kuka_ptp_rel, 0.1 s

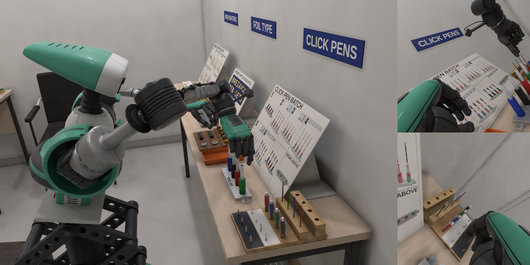R joints 145 23 -120 97 97 -103 133, 539 -146 957, 0 -3 -100, 29 -96 3, 29, tips 15 16 124, 15 77 125, 6 44 74, -10 40 65, -22 39 59. L joints 101 96 -93 130 152 -13 -64, 503 195 939, 44 -52 -74, -56 48 -67, 8, tips 15 -35 125, 21 -58 125, 4 -59 126, -12 -59 122, -28 -61 110. Torso joints 142. Base. Camera 301 -1034 1446, 11 91 -40, 98 -16 -8

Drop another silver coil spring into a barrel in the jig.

R: PTP_REL {A1 0.78, A2 3.60, A3 -1.36, A4 1.72, A5 -1.86, A6 0.53, A7 -1.78}
R: GRIP(29.4)
L: PTP_REL {A1 0.04, A2 -0.07, A3 -0.22, A4 -0.08, A5 0.22, A6 0.03, A7 -0.31}
